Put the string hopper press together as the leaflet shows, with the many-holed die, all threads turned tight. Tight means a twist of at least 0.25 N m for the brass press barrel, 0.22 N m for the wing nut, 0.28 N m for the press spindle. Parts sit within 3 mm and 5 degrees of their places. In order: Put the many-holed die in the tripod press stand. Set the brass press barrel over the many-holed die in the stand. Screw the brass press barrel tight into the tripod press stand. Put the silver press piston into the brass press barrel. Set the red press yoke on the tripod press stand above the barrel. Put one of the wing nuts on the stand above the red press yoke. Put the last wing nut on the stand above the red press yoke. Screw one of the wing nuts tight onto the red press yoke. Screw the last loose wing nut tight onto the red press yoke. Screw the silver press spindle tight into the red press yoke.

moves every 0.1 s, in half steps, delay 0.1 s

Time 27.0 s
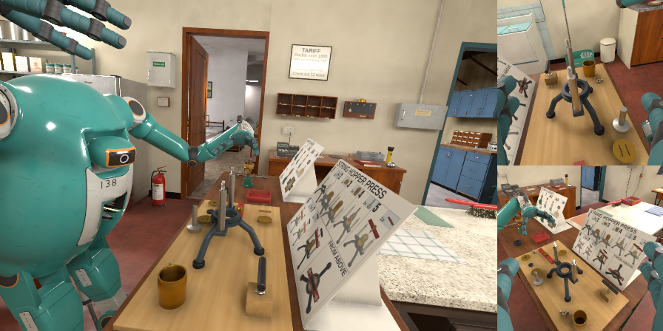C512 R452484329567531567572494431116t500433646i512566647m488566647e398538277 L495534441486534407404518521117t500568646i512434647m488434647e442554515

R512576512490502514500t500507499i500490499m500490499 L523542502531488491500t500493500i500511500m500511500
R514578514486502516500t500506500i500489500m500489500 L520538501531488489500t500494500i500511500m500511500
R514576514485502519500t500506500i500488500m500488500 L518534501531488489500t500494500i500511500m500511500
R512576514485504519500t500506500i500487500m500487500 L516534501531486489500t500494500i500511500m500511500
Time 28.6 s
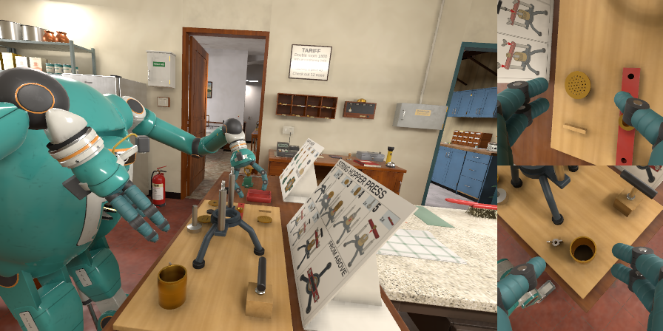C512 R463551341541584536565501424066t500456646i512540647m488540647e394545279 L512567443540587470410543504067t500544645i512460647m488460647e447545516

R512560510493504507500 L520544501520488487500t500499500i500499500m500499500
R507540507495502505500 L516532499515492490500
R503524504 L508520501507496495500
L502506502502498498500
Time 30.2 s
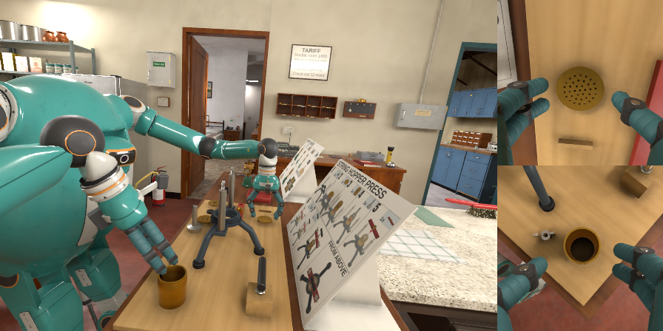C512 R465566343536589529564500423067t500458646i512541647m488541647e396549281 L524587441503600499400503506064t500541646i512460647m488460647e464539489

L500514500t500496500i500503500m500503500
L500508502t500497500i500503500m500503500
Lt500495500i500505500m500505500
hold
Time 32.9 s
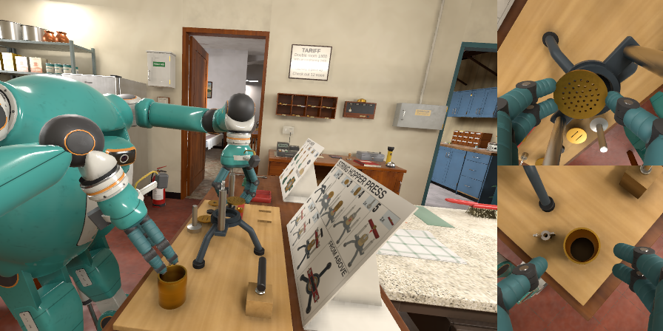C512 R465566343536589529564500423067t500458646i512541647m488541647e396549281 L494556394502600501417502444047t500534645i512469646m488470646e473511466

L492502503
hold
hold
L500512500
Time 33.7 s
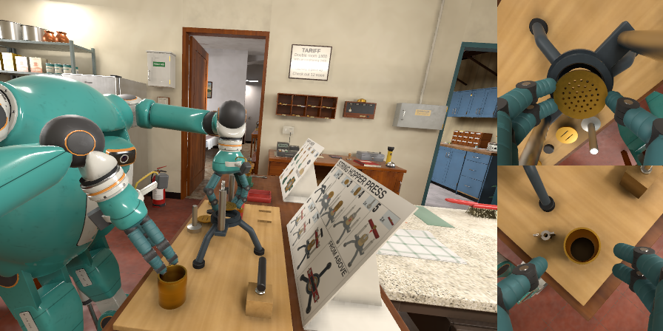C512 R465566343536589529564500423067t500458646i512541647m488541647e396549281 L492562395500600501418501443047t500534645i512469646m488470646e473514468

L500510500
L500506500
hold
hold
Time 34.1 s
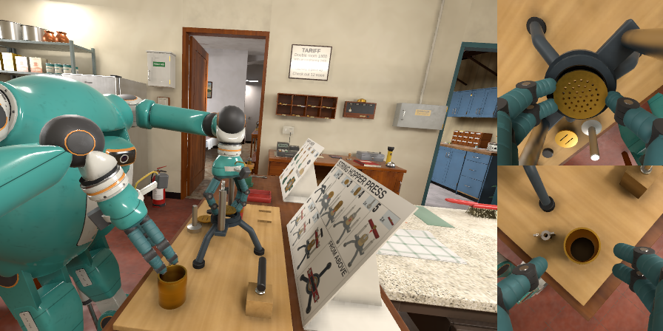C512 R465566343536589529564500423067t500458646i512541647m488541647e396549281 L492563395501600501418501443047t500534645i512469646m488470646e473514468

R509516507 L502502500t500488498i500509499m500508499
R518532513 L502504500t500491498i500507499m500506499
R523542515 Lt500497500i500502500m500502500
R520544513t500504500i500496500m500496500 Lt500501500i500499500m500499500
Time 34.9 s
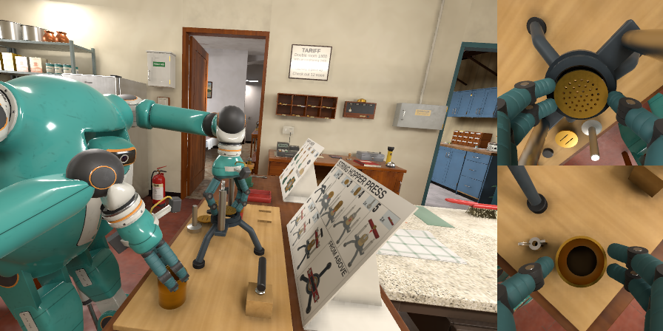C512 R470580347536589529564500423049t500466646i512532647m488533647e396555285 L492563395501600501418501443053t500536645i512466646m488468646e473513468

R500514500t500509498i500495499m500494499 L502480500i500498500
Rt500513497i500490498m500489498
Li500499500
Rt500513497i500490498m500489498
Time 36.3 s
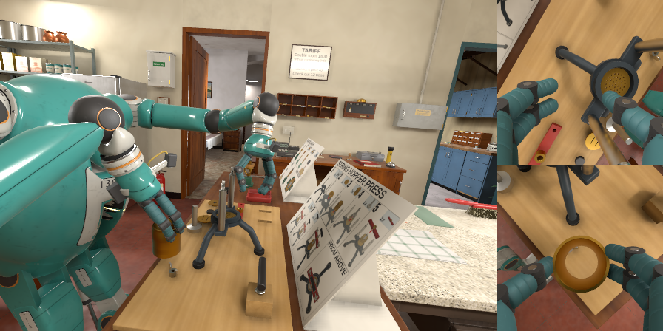C512 R465556357530589533574500433048t500467645i512532646m488533646e410547285 L511551404490596473410480462043t500530646i512470646m488470646e472512477

R514412575500474502500e600416531 L522538563458522503500t500496499i500503500m500503500
R523420581502472500500e599430547 L499550561458522501500t500499500i500501500m500501500
R534432586502474500500e590434557 L480558552458520501500t500496500i500503500m500503500
R544446588502474500500e581442566 L466558544457520499500t500501500i500500501m500500501
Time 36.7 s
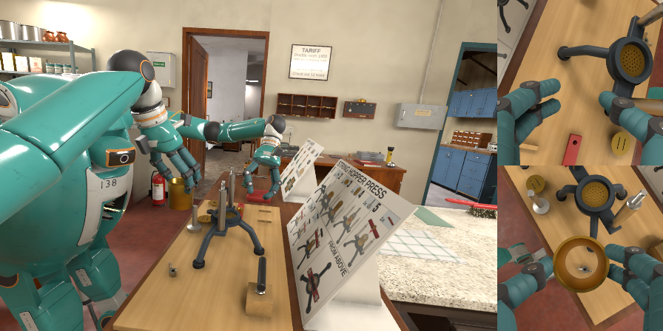C512 R470537376522590538587500451048t500467645i512532646m488533646e437526295 L513561418479580444406468489038t500528645i512473646m488472646e466528496

R560470586502474498500e568468572 L453554534457520497500
R569504580502476500500 L437558526457518497500i500499500m500499500
R574540557504480497500 L424552516457516497500
R570568531504484497500 L414544508459514496500
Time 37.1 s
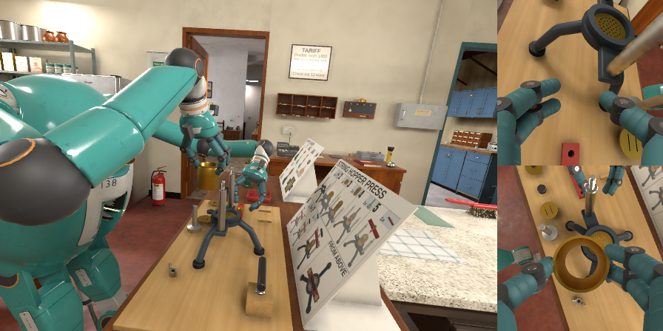C512 R484537393514589543595500468048t500467645i512532646m488533646e449524310 L500572424472558424405471512039t500529645i512472647m488472647e453545509

R552570508504488497500 L423532498469510497500
R532554495502492498500 L443518495479506497500
R515530492 L467508495
L488504498496502501500
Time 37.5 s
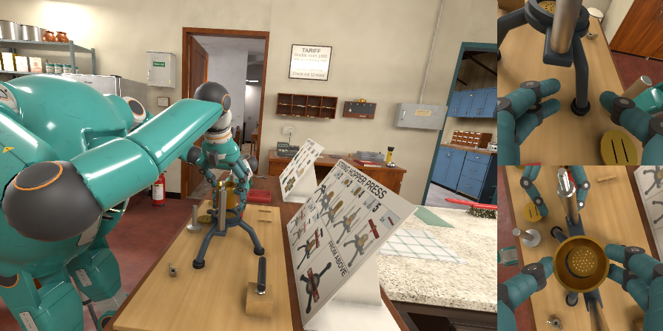C512 R492549394512589544597500474048t500467645i512532646m488533646e448530312 L487577423469546416405476521040t500529645i512472646m488472646e442554514

hold
hold
hold
hold
R500506502
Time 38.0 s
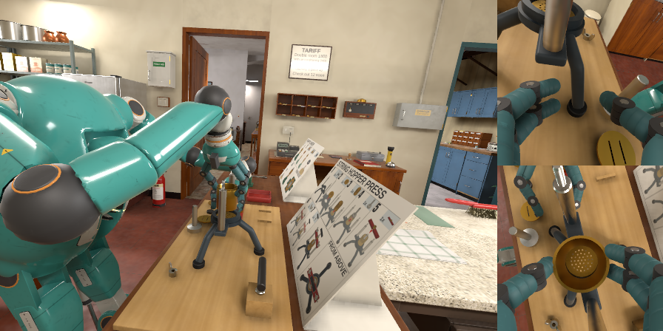C512 R492549394512589545597500474048t500467645i512532646m488533646e448530311 L487577423469545416406476522040t500529645i512472646m488472646e442555514

R501512504
R501514504498500500500
R500514502
R500512500
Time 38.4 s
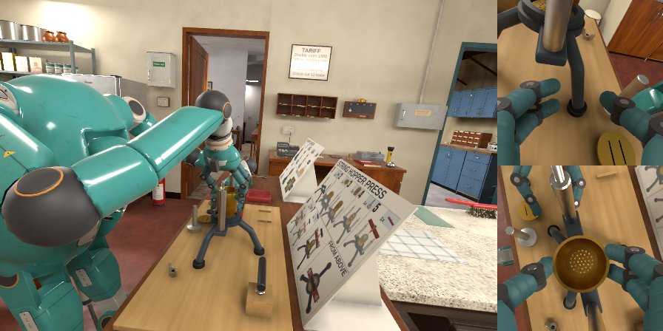C512 R492552394512589544597500474048t500467645i512532646m488533646e448531312 L487577423469545416406475522040t500529645i512472646m488472646e442555514

R500508500
R500504500
R500504500
R500502500
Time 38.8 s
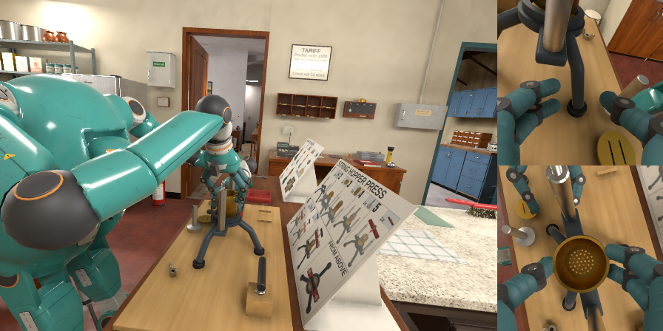C512 R492554395512589544597500474048t500467645i512532646m488532646e448532312 L487577423469545416406475522040t500529645i512472646m488472646e442555514

hold
hold
R500504500t500507499i500495499m500495499 L496508490t500499500i500501500m500501500
R500506500498494498500t500501500i500500501m500500501 L493514479500498500500t500495499i500504499m500504499
R500502502480458487500t500498500i500502500m500502500 L491518471t500499500i500501500m500501500
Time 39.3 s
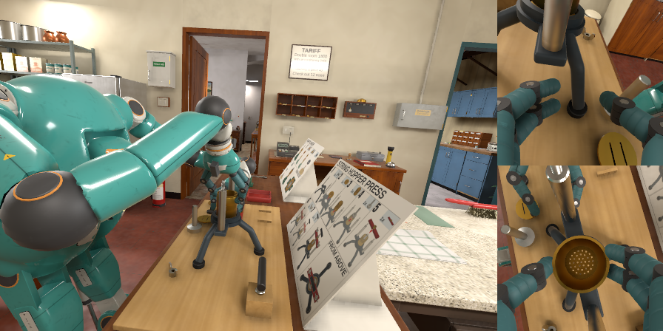C512 R492554395512589544597499474048t500467645i512532646m488533646e447532312 L486578422469545416406475522039t500528645i512473646m488472646e442555513

R501500504460420476500t500497500i500503500m500503500 L491518469t500495499i500504499m500504499
R503498506452402477500t500496500i500503500m500504500 L492518473t500495501i500506501m500506501
R503494506453398483500t500499500i500500499m500501500 L493514479t500490501i500511501m500511501
R501494506456394491500i500501500e533418556 L494508487t500490501i500511501m500511501
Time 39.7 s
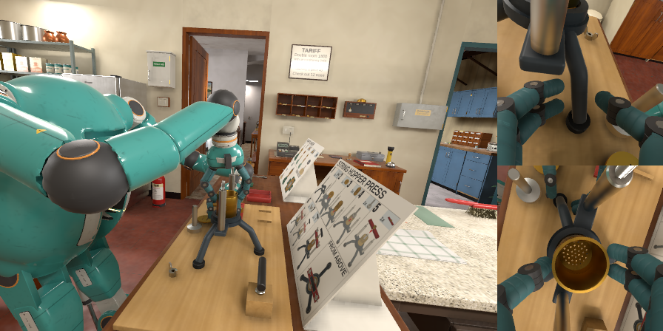C512 R493554395504598518589488545056t500463645i512535646m488536647e456520322 L484582415469545416405475521026t500521645i512479647m488479647e442558510

R499494504461400498500t500501500e526414551 L497504492t500497500i500502500m500502500
R500494500476438500500t500499500 L499502496t500496498i500504498m500504498
R500500500t500499500 Lt500493497i500507497m500506497
Rm500501500 Lt500489496i500510497m500509497
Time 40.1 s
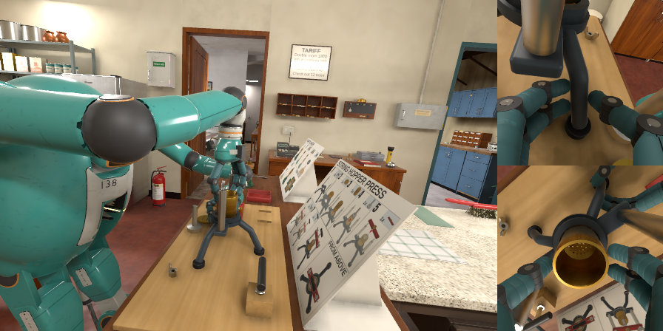C512 R492553395500600500557500582056t500463645i512536646m488536647e459509329 L484583414469545416405475521015t500516645i512483646m488484646e442559509

R500500500500500500500 Lt500491496
Lt500490496i500509497m500508497
R500498500
hold
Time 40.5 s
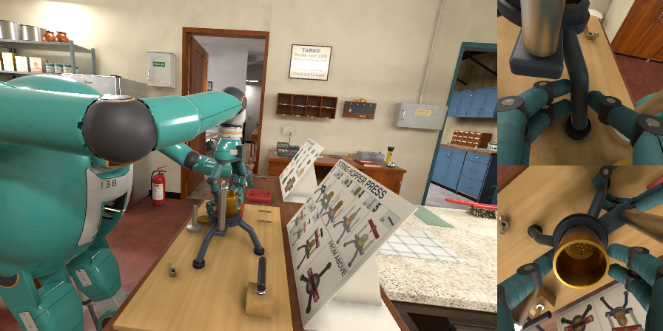C512 R492553395500600500557500582056t500463645i512536646m488536647e459509329 L484583414469545416405475521013t500515644i512484646m488485646e442559509

hold
Rt500505500i500495500m500495500
R498500502500508500500e500490500
R498500502500548500500t500505500m500495500e498474498
R498498500500590502500t500501500i500499500m500499500
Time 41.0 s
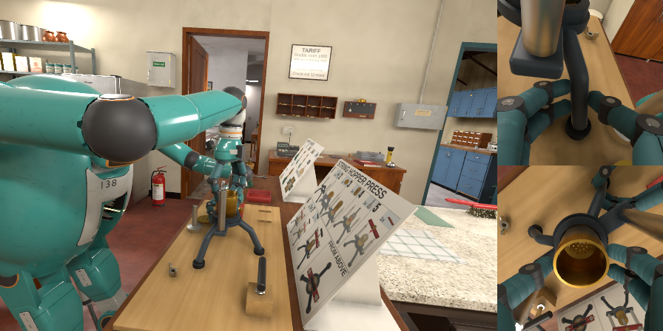C512 R492553395500600500563500578050t500466645i512533647m488533647e459506329 L484583414470545416405475521013t500515644i512484646m488485646e442559509

R500498500500608502500t500505499i500497499m500496499
R500502500500612502500t500510498i500493499m500493499
R500502500500614500500t500513497i500490498m500490498
R500500500500614500500
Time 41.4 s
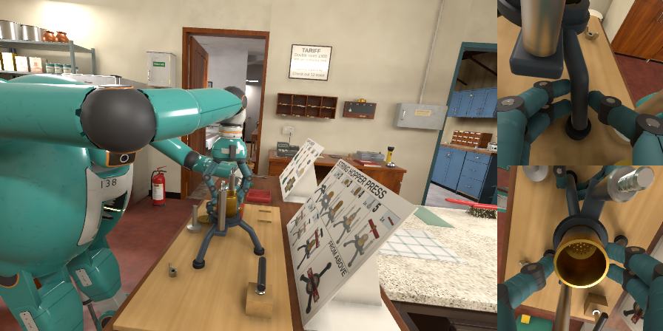C512 R492553395500600500600500508048t500467645i512532646m488533646e459505329 L484583414469545416405475521013t500515644i512484646m488485646e442559509

R500500500502614502500t500513497i500489498m500489498
R500500500502614502500t500510498i500492499m500492499
R500500500500612502500t500503500i500497500m500497500
R498500500500596502500t500499500i500501500m500501500
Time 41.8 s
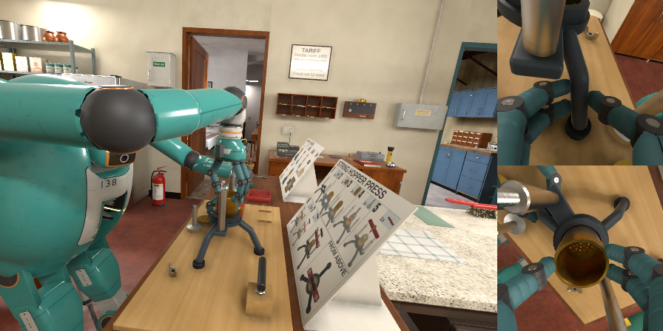C512 R493553395500600500578500437047t500467645i512532646m488532646e459505329 L484583414469545416405475521013t500515644i512484646m488485646e442559509

R498500500500518500500t500498500i500503500m500503500
R498500500500434498500t500497500i500504500m500504500
R498500500500394498500
R500500500500388500500
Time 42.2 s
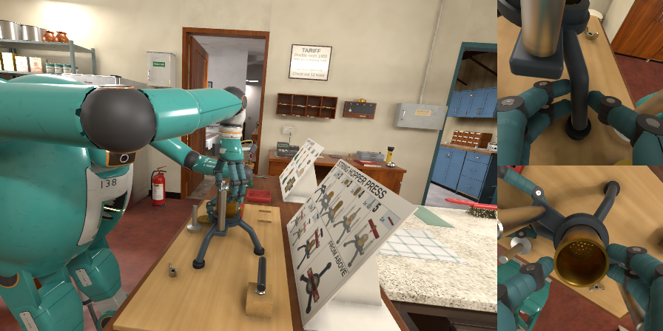C512 R492553395500600500567500426053t500465645i512535646m488535647e459505329 L484583414470545416405475521013t500515644i512484646m488485646e442559509

R500500500500388500500t500499500
R500500500500386498500t500499500
R500500498500386498500
R500500498500388498500t500504500i500496500m500496500
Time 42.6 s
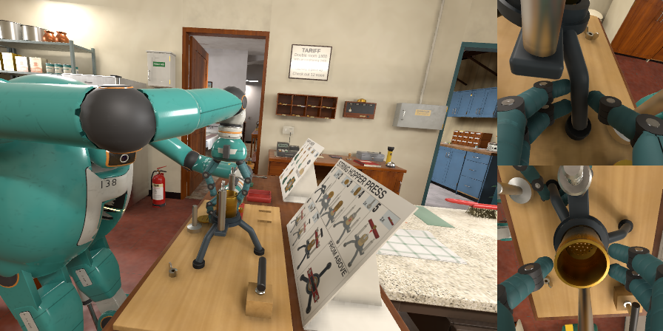C512 R492553395500600500599500513056t500463645i512536646m488536647e459505329 L484583414470545416405475521013t500515644i512484646m488485646e442559509

R500500498500388498500t500505500i500495500m500495500
R500500500498402498500t500505500m500495500
R500500500498482500500t500502500i500495500m500499500
R500500500500566502500t500505499i500497499m500497499
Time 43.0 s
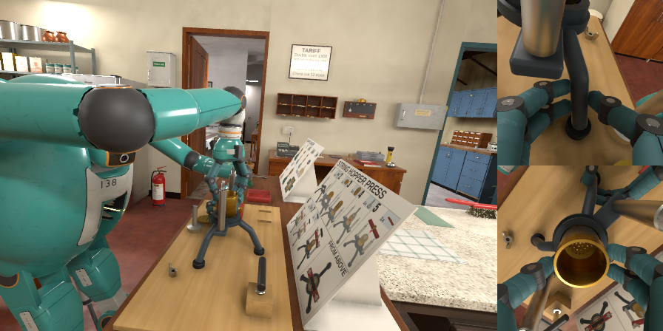C512 R492553395501600500567499574050t500466646i512533647m488534647e459505329 L484583414469545416405475521013t500515644i512484646m488485646e442559509

R500500500502606502500t500510498i500494499m500493499
R500500500500614502500t500514497i500491498m500489498
R500500500500614502500
R500500500500612500500t500513497i500490498m500489498
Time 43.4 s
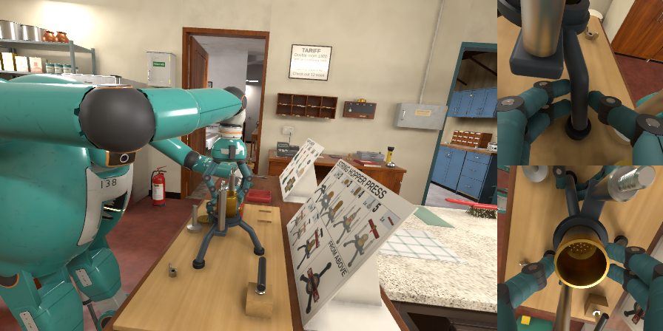C512 R492553395500600500598500518048t500468645i512532646m488533646e459505329 L484583414470545416405475521013t500515644i512484646m488485646e442559509

R500500500500612500500
R500500500500614502500t500510498i500492499m500492499
R500500500500614502500t500503500i500497500m500497500
R500500500500598502500t500499500i500501500m500501500
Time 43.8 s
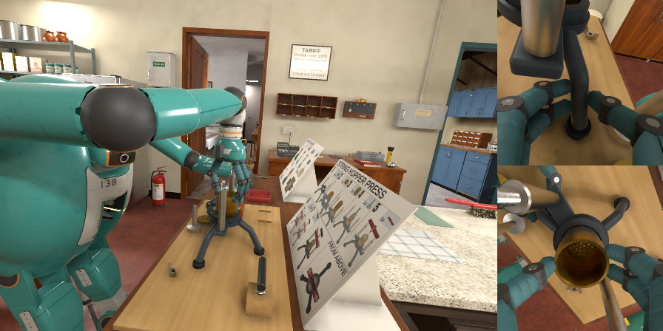C512 R493553396500600500571500429048t500468646i512532646m488533646e459505329 L484583414469545416405475521013t500515644i512484646m488485646e442559509

R498500500500518500500t500498500i500502500m500502500
R498500500500434498500t500497500i500504500m500504500
R500500498500394498500
R500500498500386500500t500497500m500501500
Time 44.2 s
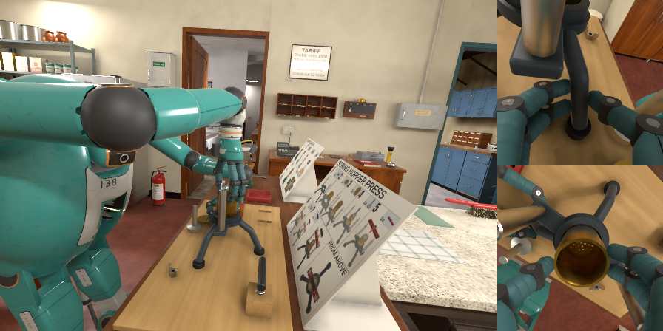C512 R492553395501600500574499433054t500465646i512535646m488536647e459505329 L484583414470545416405475521013t500515644i512484646m488485646e442559509

R500500500500386500500
R500500500500388498500
R500500500500388498500
R500500498500386500500t500505500i500496500m500496500
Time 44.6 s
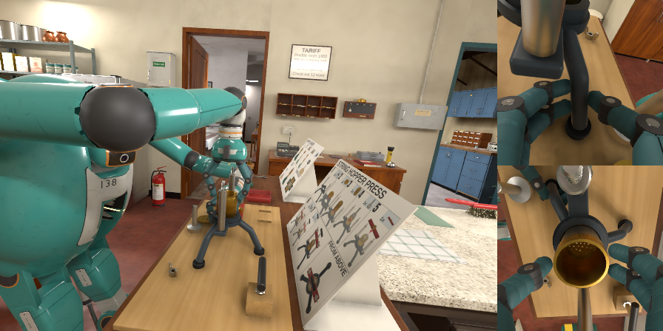C512 R492553395501600500599499513057t500463646i512536646m488536647e459505329 L484583414470545416405475521013t500515644i512484646m488485646e442559509

R500500498500386500500i500495500m500495500
R500500500500404498500t500505500m500495500
R500500500500482498500t500506500i500495500m500495500
R500500500500566500500t500504499i500498500m500498500
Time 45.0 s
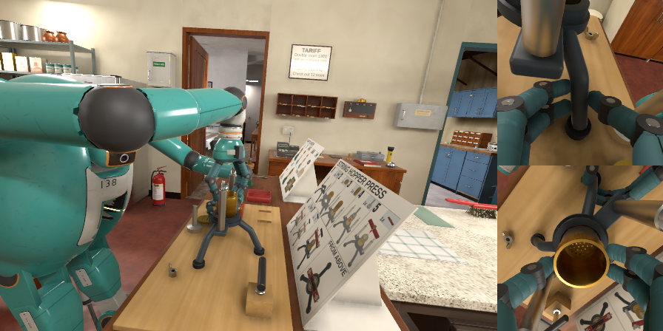C512 R492553395500600501567499574050t500466646i512533647m488533647e459505328 L484583414469545416405475521013t500515644i512484646m488485646e442559509

R500500500500606502500t500508498i500495499m500494499
R500500502500614502500t500513496i500492498m500490498
R500500502500614502500t500513497i500491498
R500500500500614502500t500514497i500490498m500489498
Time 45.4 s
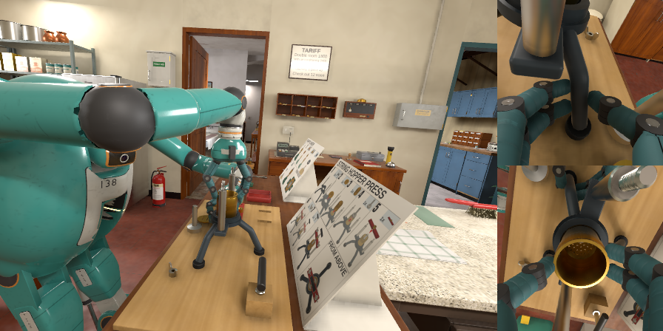C512 R492553395500600500600500507047t500468645i512532646m488532647e459505329 L484583414470545416405475521013t500515644i512484646m488485646e442559509

R500500500500612502500
R500500500500612502500t500510498i500493499m500492499
R500498500500614500500t500503500i500498500m500497500
R500500500500598500500t500499500i500501500m500501500
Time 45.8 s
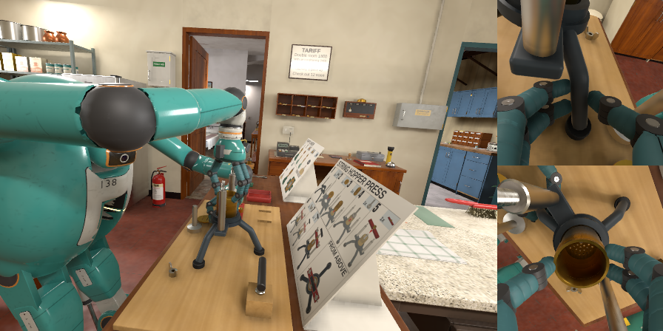C512 R493553395500600500571500429047t500468646i512532646m488532647e459505329 L484583414469545416405475521013t500515644i512484646m488485646e442559509

R498500500500518500500t500498500i500502500m500502500
R498500500500434500500t500497500i500504500m500504500 Li500510496m500507498
R500500500500394500500t500497500
R500500500500388500500
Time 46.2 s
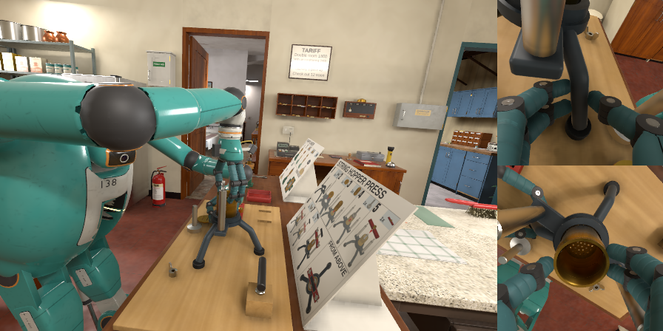C512 R492553395500600500567499426052t500465646i512534646m488534647e459504329 L484583414470545416405475521013t500515644i512484646m488485646e442559509

R500500498500386500500
R500500498500386498500
R500500500500388498500
R500500500500388498500t500505500i500496500m500496500
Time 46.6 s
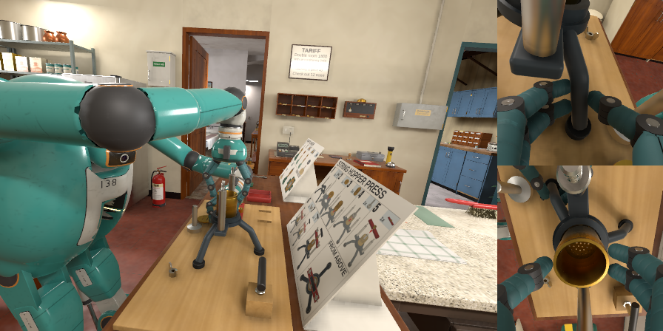C512 R492553395500600500600500503056t500463646i512536646m488536647e459505329 L484583414470545416405475521013t500515644i512484646m488485646e442559509

R500500500500386500500i500495500m500495500
R500500498500402500500t500505500m500495500
R500500500500482500500t500501500i500495500m500495500
R500500500500568500500t500503499i500498500m500498500
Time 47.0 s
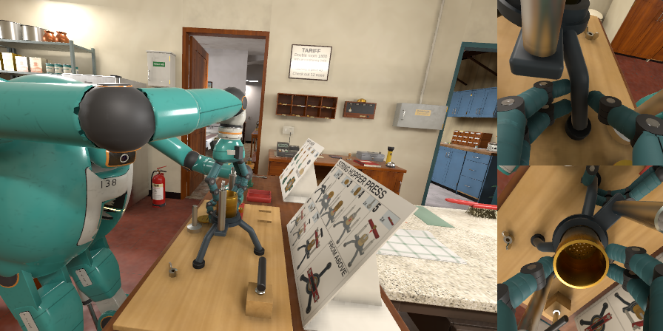C512 R492553395500600501566500575050t500466646i512533647m488533647e459505328 L484583414470545416405475521013t500515644i512484646m488485646e442559509

R500500500500606500500t500508498i500495499m500494499
R498500500500612502500t500514497i500492498m500491498
R500500500500612502500t500514497i500491498m500490498
R500498502500614502500t500514497i500490498m500489498
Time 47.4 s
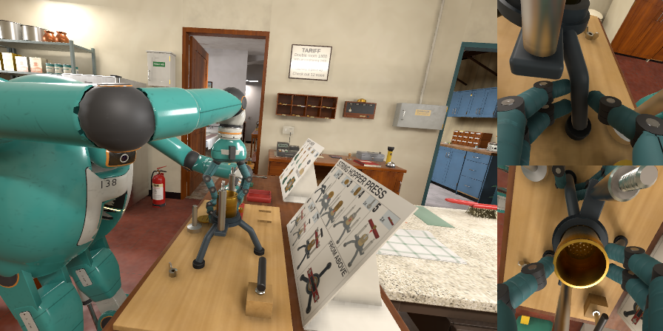C512 R492554395500600500600500508047t500468646i512532646m488532647e459505329 L484583414469545416405475521013t500515644i512484646m488485646e442559509

R500498502500614502500
R500500500500614502500t500510498i500492499m500492499
R500498500500612500500t500503500i500497500m500497500
R500498500500604500500t500499500i500501500m500501500
